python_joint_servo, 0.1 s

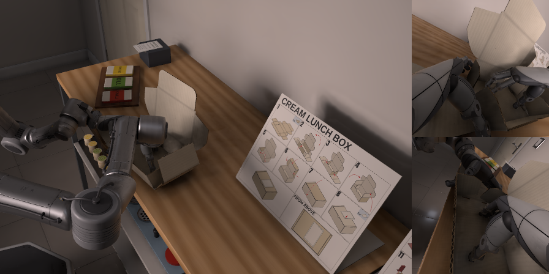R joints 68 51 -66 111 89 -53 -12, 600 -51 17, 1 1 -100, 14 99 1, 95, tips 10 -3 135, 25 105 137, 6 110 134, -11 110 132. L joints 12 21 -34 130 3 -58 97, 570 40 32, 32 -85 -42, -94 -35 0, 104, tips 6 39 115, 25 -143 112, 7 -143 112, -12 -143 108. Torso joints 580. Base. Camera 418 -1110 920, 26 75 -60, 94 -33 0
right.servo_j([1.192, 0.888, -1.151, 1.939, 1.547, -0.932, -0.207])
right.gripper.move(0.095)
right.move_thumb(0.010, -0.003, 0.135)
right.move_index(0.025, 0.105, 0.137)
right.move_middle(0.006, 0.110, 0.134)
right.move_ring(-0.011, 0.110, 0.132)
left.servo_j([0.204, 0.370, -0.593, 2.270, 0.053, -1.008, 1.699])
left.gripper.move(0.104)
left.move_thumb(0.006, 0.039, 0.115)
left.move_index(0.025, -0.143, 0.112)
left.move_middle(0.007, -0.143, 0.112)
left.move_ring(-0.012, -0.143, 0.108)
torso.move(0.580)
base.move(0.000, 0.000, 0.000)

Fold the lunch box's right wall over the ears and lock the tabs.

right.servo_j([1.182, 0.882, -1.162, 1.928, 1.545, -0.934, -0.215])
right.gripper.move(0.096)
right.move_thumb(0.009, -0.004, 0.135)
right.move_index(0.025, 0.107, 0.136)
right.move_middle(0.006, 0.108, 0.135)
left.servo_j([0.204, 0.326, -0.610, 2.256, -0.029, -1.036, 1.729])
left.move_index(0.025, -0.139, 0.114)
torso.move(0.579)
